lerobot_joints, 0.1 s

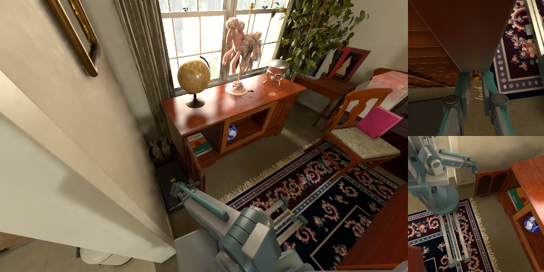R joints -25 51 27 50 -39 -73 130, 438 30 454, 4 -65 -76, -100 -6 0, 13. Torso joints 474. Base. Head -20 45. Camera 31 142 1466, 66 -24 -71, -34 -94 0
{"j1.pos": -25.1, "j2.pos": 51.3, "j3.pos": 27.1, "j4.pos": 49.5, "j5.pos": -39.0, "j6.pos": -73.0, "j7.pos": 130.5, "grip.pos": 14, "t1.pos": 473.7, "forward.pos": 0.0, "left.pos": 0.0, "turn_left.pos": 0.0, "pan.pos": -20.0, "tilt.pos": 45.1}

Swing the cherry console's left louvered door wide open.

{"j1.pos": -26.4, "j2.pos": 51.9, "j3.pos": 30.6, "j4.pos": 52.9, "j5.pos": -37.2, "j6.pos": -74.6, "j7.pos": 132.1, "grip.pos": 0, "t1.pos": 473.6, "forward.pos": 0.0, "left.pos": 0.1, "turn_left.pos": 0.0, "pan.pos": -20.0, "tilt.pos": 45.1}
